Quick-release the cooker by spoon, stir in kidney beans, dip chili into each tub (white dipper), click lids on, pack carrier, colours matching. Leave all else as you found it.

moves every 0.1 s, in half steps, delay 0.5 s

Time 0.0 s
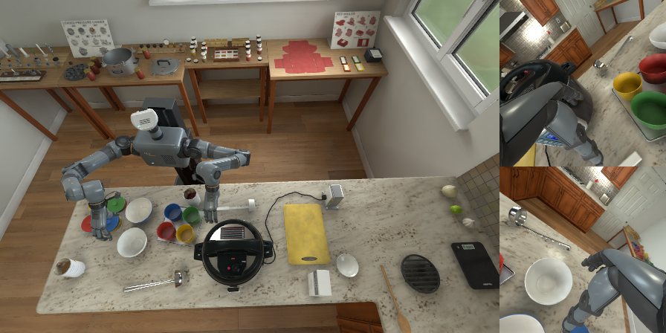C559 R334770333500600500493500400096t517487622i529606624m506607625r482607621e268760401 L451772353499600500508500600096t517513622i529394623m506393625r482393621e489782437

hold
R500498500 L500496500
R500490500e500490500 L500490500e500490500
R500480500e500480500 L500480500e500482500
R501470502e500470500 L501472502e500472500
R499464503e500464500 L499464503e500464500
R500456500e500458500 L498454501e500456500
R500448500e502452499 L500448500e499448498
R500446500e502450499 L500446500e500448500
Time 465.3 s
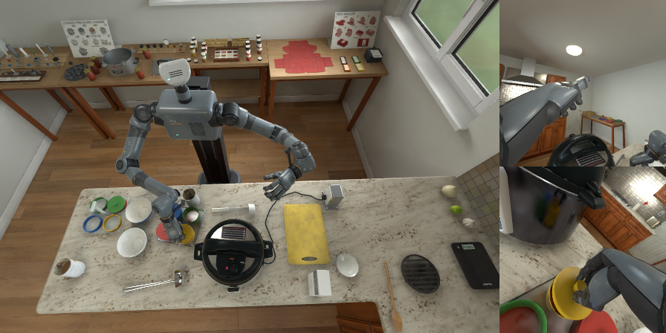C559 R412793330501599511529510405016t517529623i525563624m506561625r487555621e338756409 L515709352413541472507567574000t567405580i527419605m506415611r484421606e541752456

R500506500
R501508504
R501504508
R502500510
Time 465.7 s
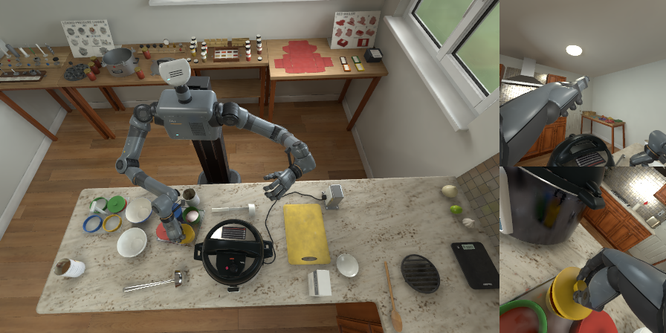C559 R412793330502599511529510405016t517529623i525563624m506561625r487555621e338756409 L515709352413540472507567574000t567405580i527419605m506415611r484421606e541752456

R502498510
R502500512498500501500
R502504510490500502500
R501508508482500505500
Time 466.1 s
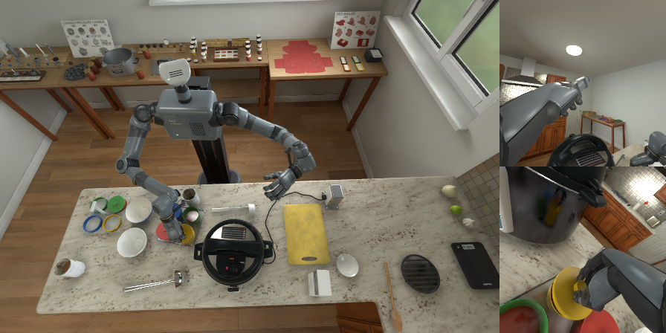C559 R412794331502599511529510405016t517529623i525563624m506561625r487555621e338756409 L515709352413540472507567574000t567405580i527419605m506415611r484421606e541752456

R501510508480500503500
R500512504487500501500e490506512
R500510500
R499510498
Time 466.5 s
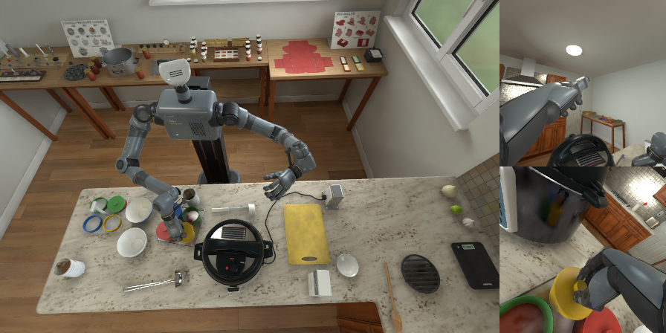C559 R412794333501600510529509405016t517529623i525563624m506561625r487555621e337757410 L515709352413540472507567574000t567405580i527419605m506415611r484421606e541752456

R499512498504500500500
R499510498
R497514499502500499500
R497516499
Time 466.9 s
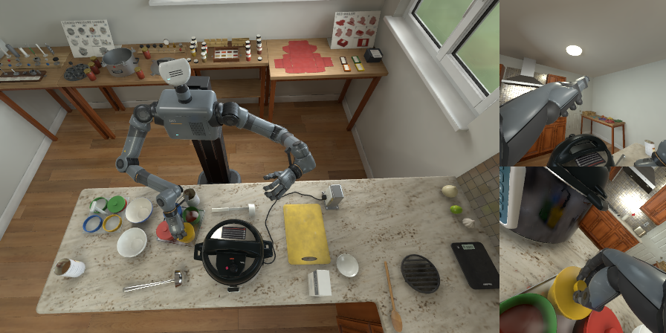C559 R412796334500600498529498404016t517529623i525563624m506561625r487555621e335759414 L515709352413540472507567574000t567405580i527419605m506415611r484421606e541752456

R497518499
R499520498
R499522498
R497524499
